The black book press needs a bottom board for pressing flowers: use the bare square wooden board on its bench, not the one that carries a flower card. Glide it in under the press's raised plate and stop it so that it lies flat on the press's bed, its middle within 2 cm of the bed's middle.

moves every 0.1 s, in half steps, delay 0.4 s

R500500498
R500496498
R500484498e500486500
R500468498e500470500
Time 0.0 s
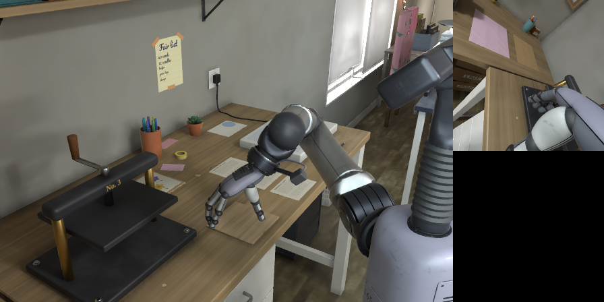C525 R505621426500600500402500481081t513490603i518589604m503590605r489590602e550601499

R502452498e500454500
R502438498e500442500
R502428498e500434498
R500426498e500432498
R500432498e500436500
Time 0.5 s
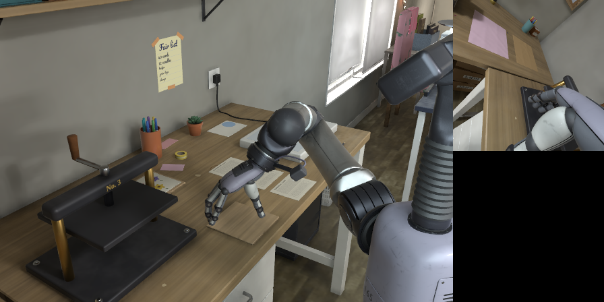C525 R505619426500600500402500481081t513490603i518589604m503590605r489590602e550600499

R500436498e500438500
R500436498e500438500
R500438496e500438500
R501438496e500438500
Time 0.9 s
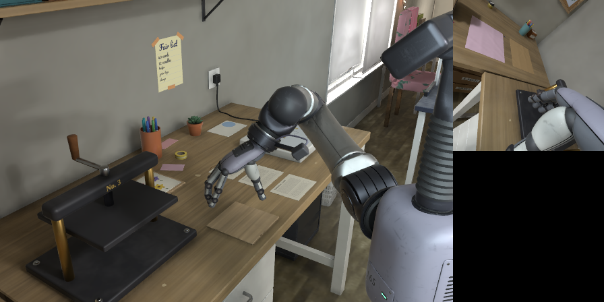C525 R505608426500600500402500481081t513490603i518589604m503590605r489590602e550590499

R501438496e500440500
R502442498e500444502
R500452498e500448502
R500466498e500462504
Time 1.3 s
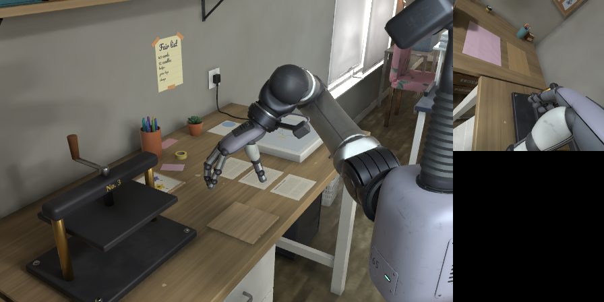C525 R505598426500600500402500481081t513490603i518589604m503590605r489590602e550580499

R500482498
hold
hold
hold
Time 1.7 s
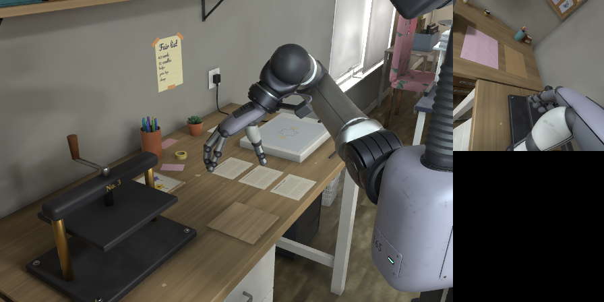C525 R505590426500600500402500481081t513490603i518589604m503590605r489590602e550571499

R491512509511502493500
R480530521522506485500
R469562542541510471500
R463592559555512459500e456482473
R468618579566512451500
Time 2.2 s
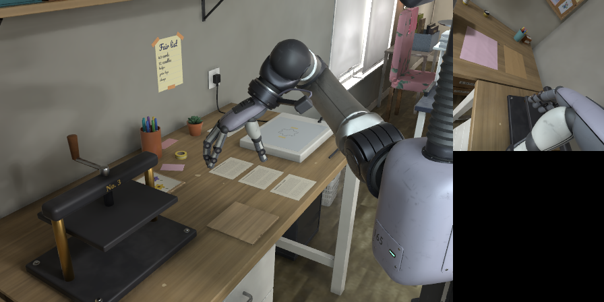C525 R505588426500600500402500481081t513490603i518589604m503590605r489590602e550568499

R479636589572512447500
R495644601576508446500
R510646610578504446500e450500468
R519644619579498452500e455484461
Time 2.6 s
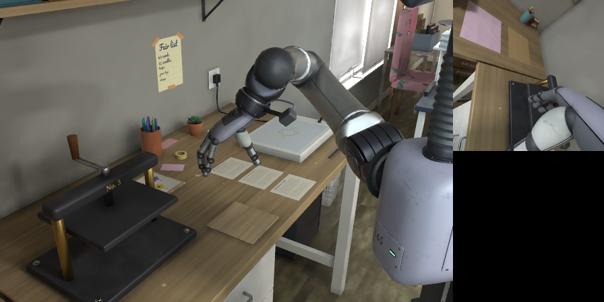C525 R502596432513598516402515486081t513490603i518589604m503590605r489590602e546566497

R526638626579492458500e454470451
R527628638579484468500e450466442
R526618646578474476500e447486446
R517602655575460485500
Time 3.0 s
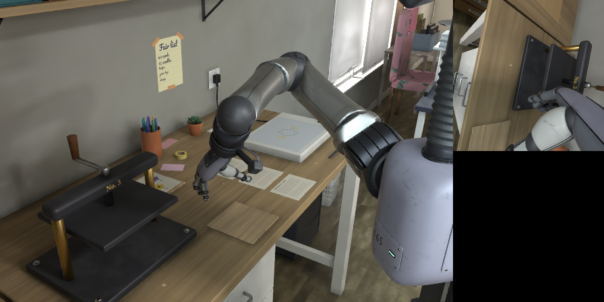C525 R500617448541576550411545503081t513490603i518589604m503590605r489590602e538565492

R507584656571446491500
R492564648562430496500
R479544636552420498500e476516483
R468526615540412495500e484504484
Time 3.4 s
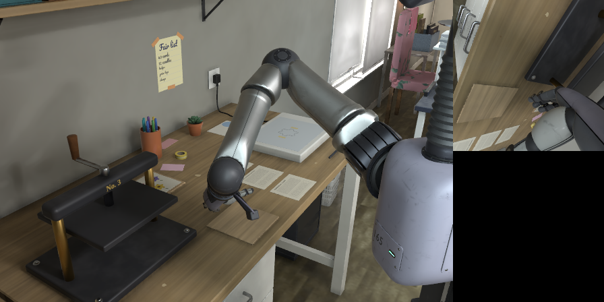C525 R504637470549539578421557521081t513490603i518589604m503590605r489590602e530561485

R460514598529408492500e490494485
R457504578522406485500e491482479
R457498562515404478500e495476476
R462492547510406470500
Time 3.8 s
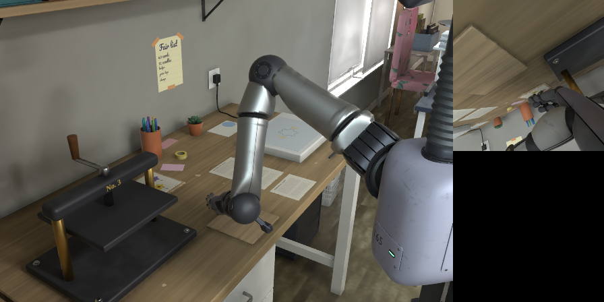C525 R503647492527509596418554518081t513490603i518589604m503590605r489590602e524564480

R467490538505410463500
R473490530502414455500
R481490523502418449500
R488494518499420444500
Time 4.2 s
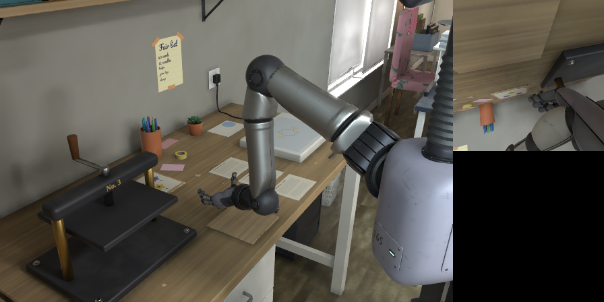C525 R495649508479492598419557487081t513490603i518589604m503590605r489590602e522563477

R492498513498424438500
R496506513497430432500
R497516510499434428500
R497528508501438427500
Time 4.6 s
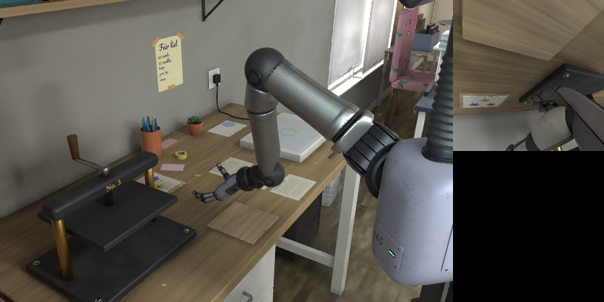C525 R487648514431500572450572453081t513490603i518589604m503590605r489590602e521558471

R495538507501442429500
R495538505502452439500
R494534503502462453500
R498522500502476471500
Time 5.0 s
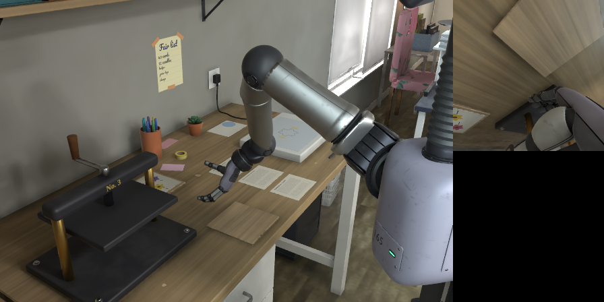C525 R485650515413528540498580441081t513490603i518589604m503590605r489590602e519556466

hold
R502504498499496494500
hold
hold
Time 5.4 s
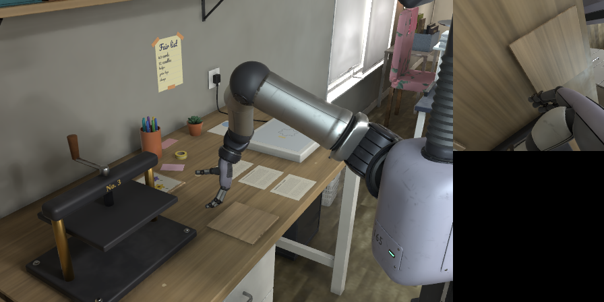C525 R484656515419556516541574447081t513490603i518589604m503590605r489590602e513564462

R502498498500500500500
R502498498
hold
R501496496
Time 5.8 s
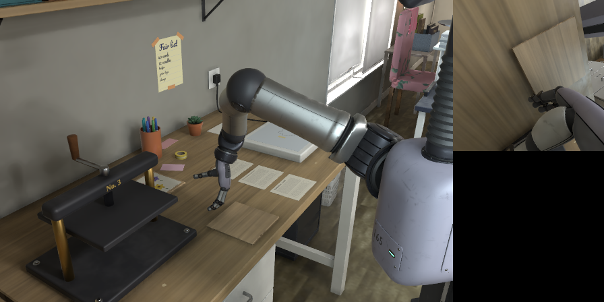C525 R484658515422562512548571449081t513490603i518589604m503590605r489590602e512567462

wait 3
R504516498
R506532497
R513540494
R523534489
R540522479
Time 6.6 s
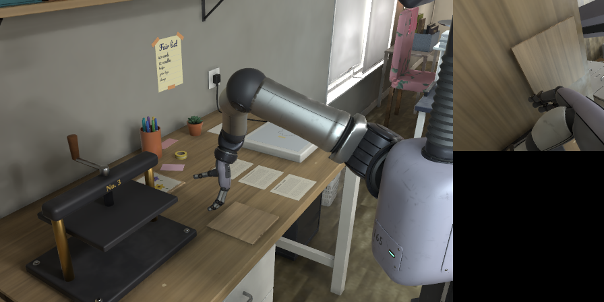C525 R484658515422562512548571449081t513490603i518589604m503590605r489590602e512566462

R557510471
R566502464e510474501
R570500463
R568500465
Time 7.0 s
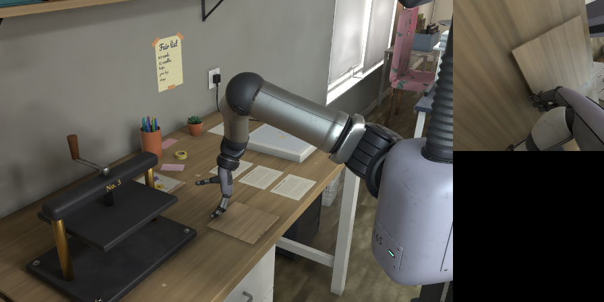C525 R486664514422562512548571449081t513490603i518589604m503590605r489590602e511569463

R561500468i500503499
R541498477
hold
Ri501503499
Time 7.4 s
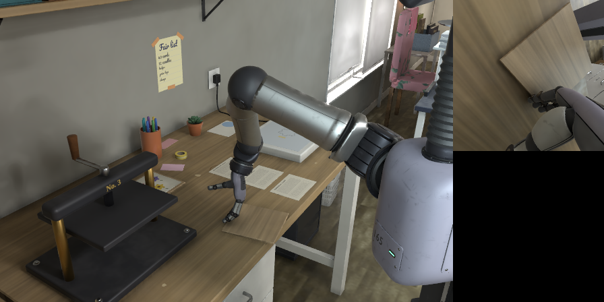C525 R496664509422561512548571449081t513490603i517587605m503589605r489590602e512566463

Ri501503499
R504500498
hold
hold
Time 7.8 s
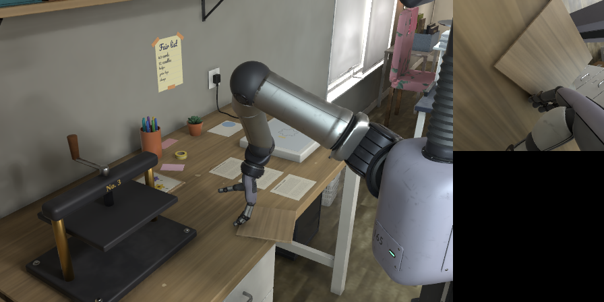C525 R502664506422561512548571449081t513490603i517588605m503589605r489590602e514563463

R518498498i501504499
R530498496
R530498496
Ri501504498
hold
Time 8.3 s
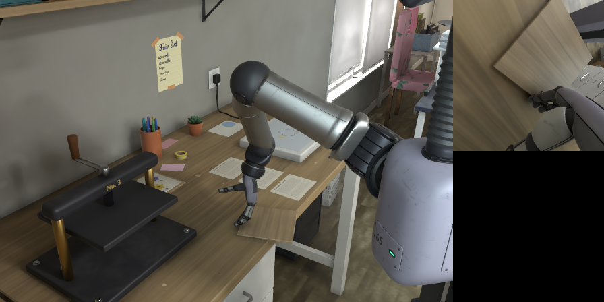C525 R502664506422562512548571449081t513490603i517588605m503589605r489590602e514563463

hold
Ri501505498
hold
R502496500t500504501i500498500m500496500r500496500
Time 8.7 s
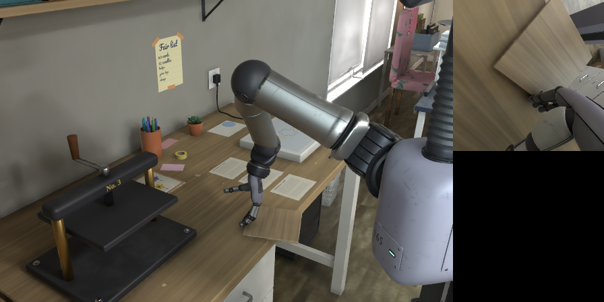C525 R506664506422562512548571449081t513490603i518589604m503589605r489590602e514563464

R504484500t500511501i500489501m500488500r500488500
R512470499502498502500t500512501i500488501m500488500r500488500
R532468496504494503500t500513500i500491500m500488500r500488500
R558476493509490505500t500511500i500492499m500488500r500488500
R592490493513484508500t500512500i500490500m500488500r500488500
R620498491516478512500t500506500i500489500m500489500r500490500
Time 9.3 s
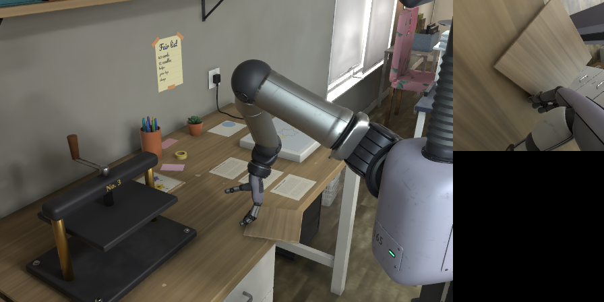C525 R507664506422562512548571449079t513494604i518585606m503585605r490586602e514562464

R640502489520476514500t500505500i500495500m500495500r500495500
R648504488522474513500t500503500i500495500m500497500r500497500
R649504485522472513500t500503500e547530589
R643506486522472513500m500498500e556540594
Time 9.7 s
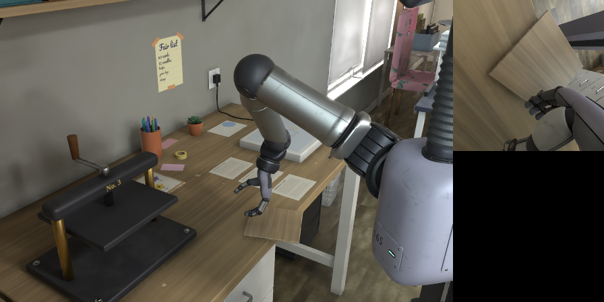C525 R512660505421560511549573453053t513507605i518574605m503572605r490572602e516560464

R623512487522476511500t501514498i500492499m500495499
R597518488519480510500t500505499i500497499m500498499
R561522488517484508500t500499500i500501500m500501500
R533524490515488504500t499494501
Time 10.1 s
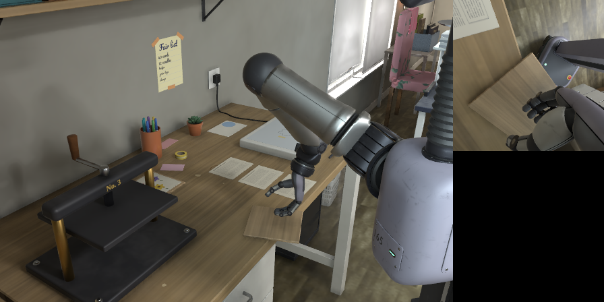C525 R535660504415552506548582469038t513513605i518564606m503564605r490564602e521562475

R511522495515492504500e489548511
R503524496512494502500e454588488
R501526496512494502500e436620472
R503530494510494503500
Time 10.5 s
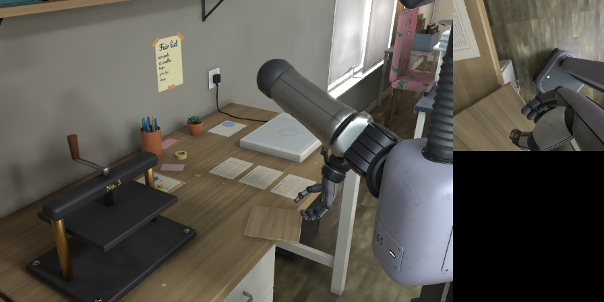C525 R552663502412547501546587483028t513520604i518560605m503561605r490564602e529569488

R503532492511494505500
R493534493509496511500e465618464
R479534493510496519500e471616461
R467530492507498525500e485586474
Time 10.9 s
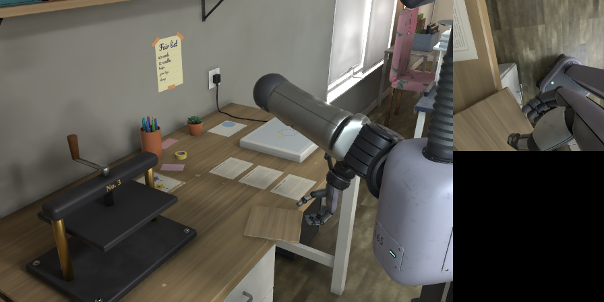C525 R554666501411545500545589491035t512516605i518563605m503563605r490564602e525579488

R463522495503498526500e501552490
R473512497502500520500e502524498
R486504498
hold
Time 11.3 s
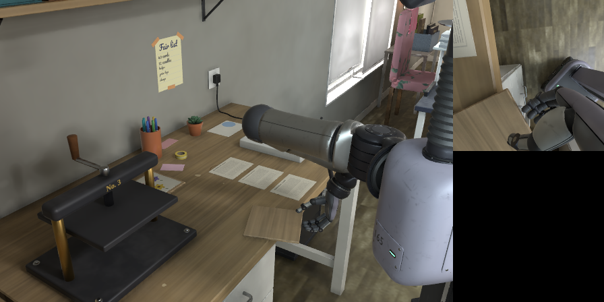C525 R553671501409542500542591497035t512515605i518563605m503563605r490564602e520596483

hold
hold
hold
hold
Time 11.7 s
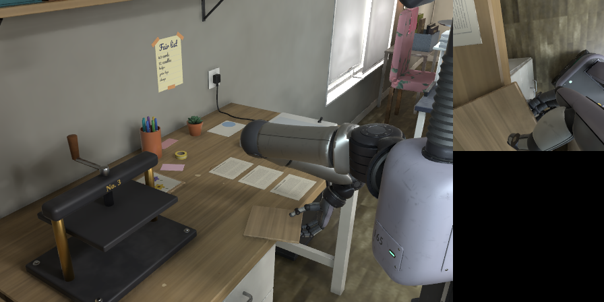C525 R548674500405530500530595500035t512515605i518563605m503563605r490564602e520603482

hold
R498500498
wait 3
Rt501503500i500498500m500498500r500498500
Rt502516500i501493501m500491501r500490500
Rt503524497i501493501r500490500
Rt503525496i500493501m500490500r500491500
Rt502517495i499491499
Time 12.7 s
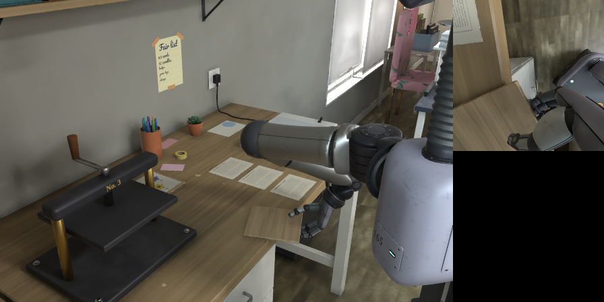C525 R547674500404529500529596500035t512516605i518563605m503563605r490564602e519603482

Rt502514494i499490498
Rt503519491i499489498m500497499r500497499
Rt503524487i500489498m500495498r500495498
Rt503528483m500494497r500494498
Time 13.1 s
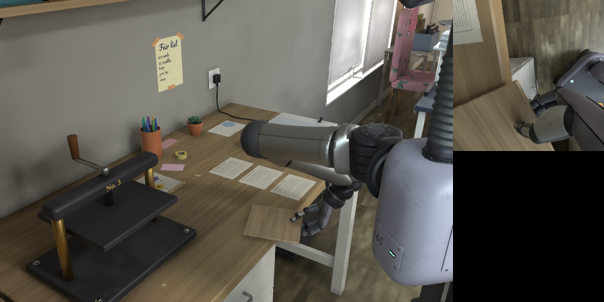C525 R547674500404529500529596500008t515534603i519556607m503554606r490554602e519603482

Rt503530481m500493496r500494497
Rt503531480
Rt503531479m501493497r501494498
hold
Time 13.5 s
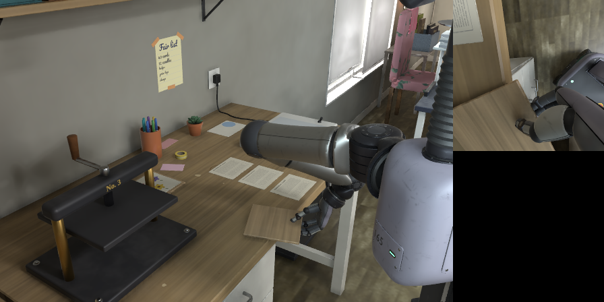C525 R547674500404529500529596500002t515537603i518551607m503552606r489554602e519603482

hold
R502482500498500500500
R500460500
R492440501498500502500
R480434501499502504500
R451442508500506504500
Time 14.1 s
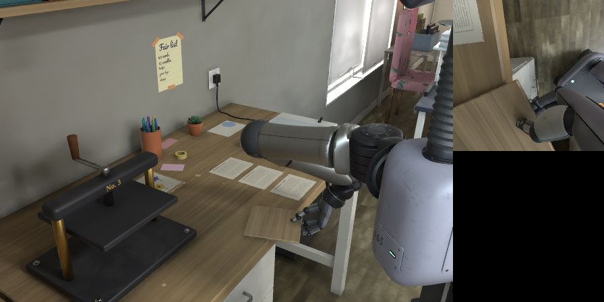C525 R547674500404529501529596501001t515538603i519551607m504552605r489553602e519603482

R419454516501508506500
R390464524501512506500t500523485m499498500r500505502
R372470526501514506500t499519489i499485496r499508502
R362470527501516506500t499516491m499496500r499510503e463424414
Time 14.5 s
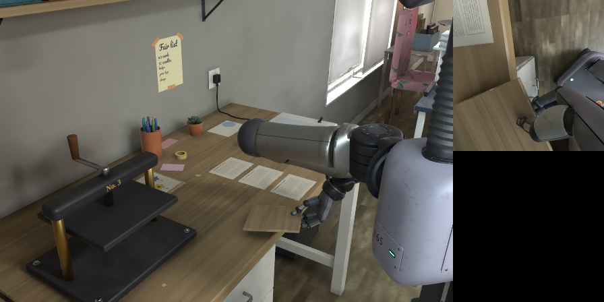C525 R546667501404528501528596500000t516540602i519554608m504552605r490551601e517601479

R362472527501514506500t499513493m499493498r499507501
R380474525501514506500t500512493m500489496r500499500
R406478520t500512494r501495499
R441484511500508504500
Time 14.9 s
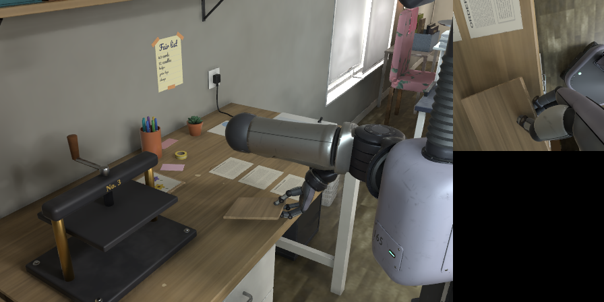C525 R532661504404526506526597498001t516542601i519555608m503554606r490554603e510593468

hold
R488496501
hold
hold
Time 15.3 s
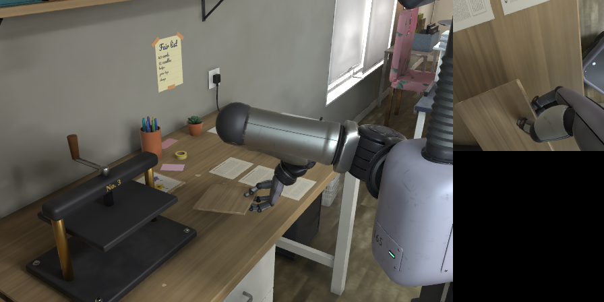C525 R514657508404524512523597497001t515540602i520553608m502553606r489558604e506583457

R502498498
hold
hold
hold
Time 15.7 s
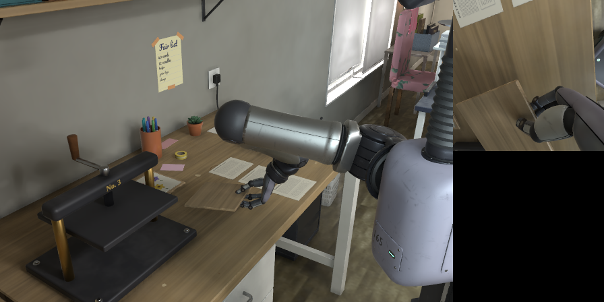C525 R509656509404522514522597496001t515538603i519552607m502552606r490555603e505581455

R504498498
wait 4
R487498477502502500500
R472498453502504500500
R447498418500508500500
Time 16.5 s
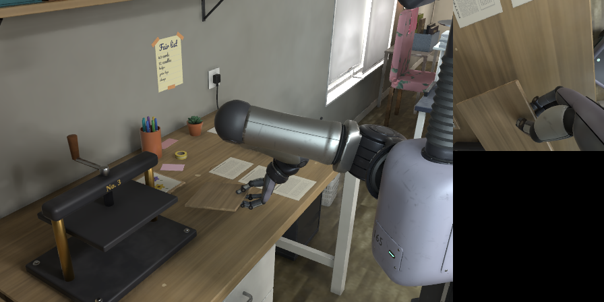C525 R509656509404522514522597496001t515538603i519552607m502552606r490554603e505581455

R432498392500510500500
R420498373500512500500e509440364
R417500365500514500500e522438356
R416498363500514500500
R416498363500514500500e548438371
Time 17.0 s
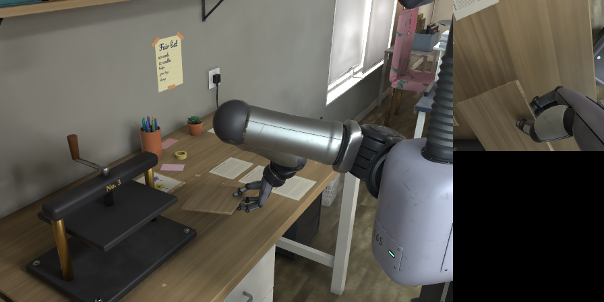C525 R505656504404522516522597496001t515538603i519552607m502552606r490554603e505579448

R416498363500514500500e556430400
R414498364500514500500e556428434
R416498363500512500500e552438451
R419500369498512498500e548460446
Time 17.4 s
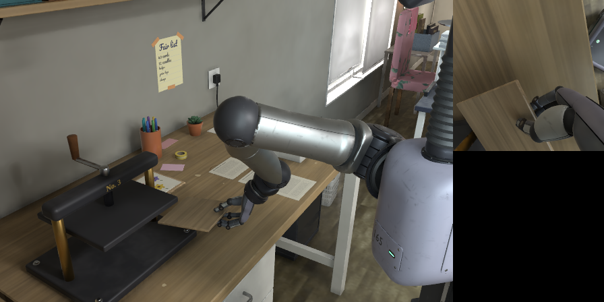C525 R494656487405522522522598495001t515538603i519552607m502552606r490554603e507570426

R428506388498510498500e534486447
R437514415498508496500
R446528454497506492500
R454540486495502489500
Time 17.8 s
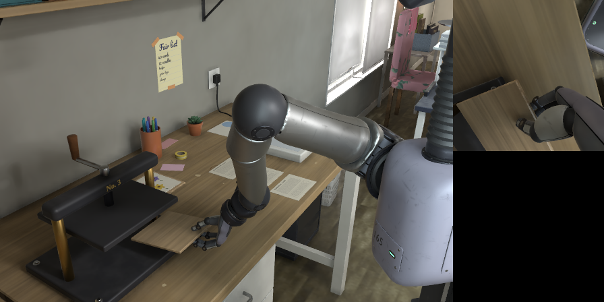C525 R479656464407522530521598494001t515538603i519552607m502552606r490554603e515559413

R465544506492502483500
R475540511491500479500
R485536510491500477500
R491530505491500477500
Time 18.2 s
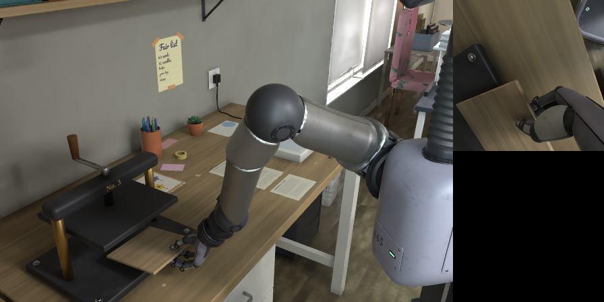C525 R468658450409524535522597492001t515538603i519552607m502552606r490554603e519559406

R494522503494500483500
Rt500514494r500498499
Rt501515493m501494497
hold
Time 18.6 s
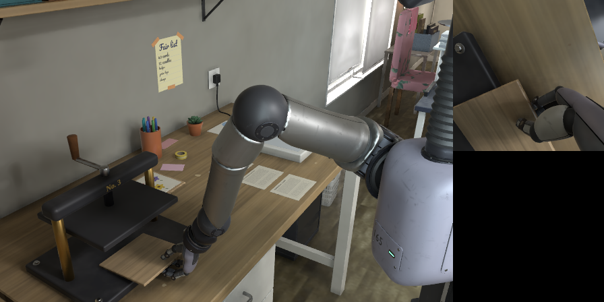C525 R463666451413534534532594487001t514538603i519552607m502552606r490554603e514561414

R500500500t501515493
Rt501514494i499490497
Rt500510496i499492498m500496498
R500500500497500494500t500504499i500498500m500499500
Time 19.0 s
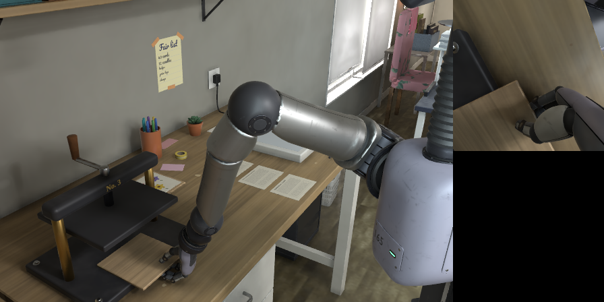C525 R462668451415541533538591485003t514535603i520552607m502550606r490553602e512561419

R500500500497500492500t500499500i500501500m500501500r500501500
R500500498497500490500t500498500i500502500m500502500r500503500
R503498496t500498500i500503500m500504500r500504500
R517498488497500494500t500497500i500504500m500505500r500505500
R531496478t500487500i499511498m500510499r500508500
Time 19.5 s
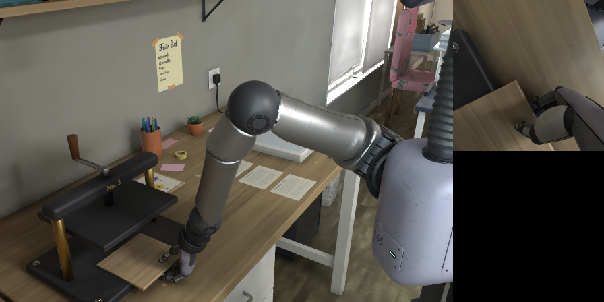C525 R462669451416542533539591484005t514534604i520553607m502550606r490553602e512561419

R541494473498502498500t499479500i498512498m501513500r500514500
R539490471494506501500t499483500i498509498m500512499r500509500
R523484475485516508500t499491500m501512500r500505500
R505478479475526513500m501511500r500502500
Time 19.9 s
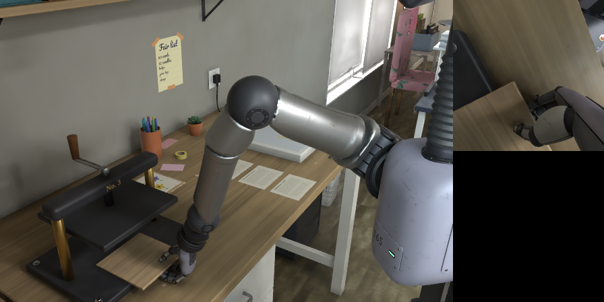C525 R463669451417546532542589483012t513530604i520556607m502554606r489557602e512559422

R492470483468534520500m502510500r500499500
R484466486463540525500m501504500
R481472496463540525500m500497500
R477482509465538523500m499495500e497488575
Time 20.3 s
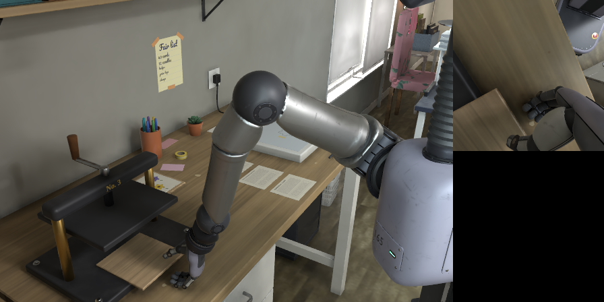C525 R468667447418546534540589477040t513513604i518566605m503565604r489567602e514557419

R470492522464536521500
R464498531464536521500m500497500
R454500538472530516500i500499500
R445498543479522513500
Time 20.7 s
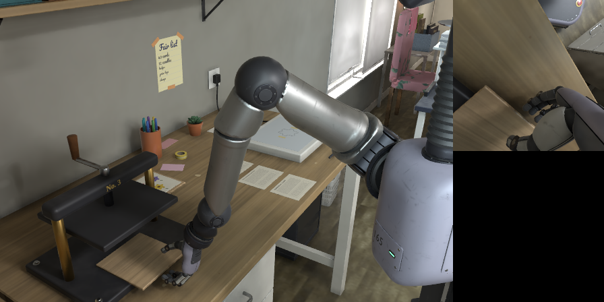C525 R466663445420543542522586454042t512513604i518566605m504569605r490566602e515552426

R439498546
R436498548
R435498546
R443498541
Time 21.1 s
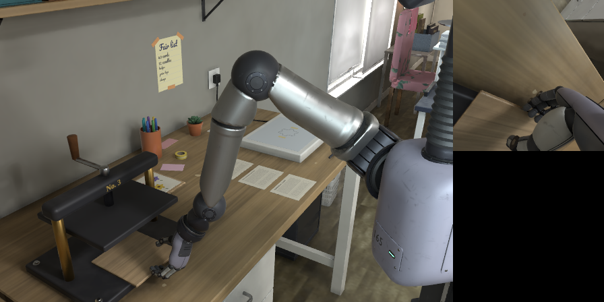C525 R460662450424544549504577437040t512513604i518566605m504566605r490566602e514553439

R461498527
R480498515
R493498505
hold
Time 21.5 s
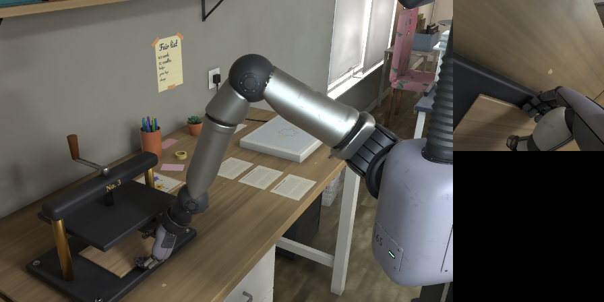C525 R451662457425544550500575434040t512513604i518566605m504565605r490566602e513556448

hold
hold
hold
R519496488t500496500i500505500m500505500r500504500
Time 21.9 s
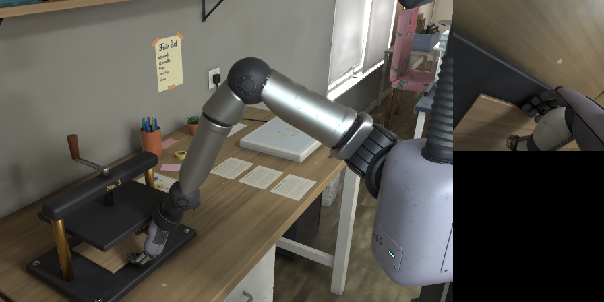C525 R446662461425544550500575434040t512513604i518566605m504565605r490566602e512559451

R537492473t500487500i500515500m500513500r500513500
R567482453502498498500t500479500i500522500m500521501r500518500
R589472440503496494500t500480499i500520499m500519500r500517500e525446444
R605462436508494487500i501518497m500513500e538432433
R605454440512490480500i502517494r500507499e549428427
R591452450514490480500i501507498e552434433
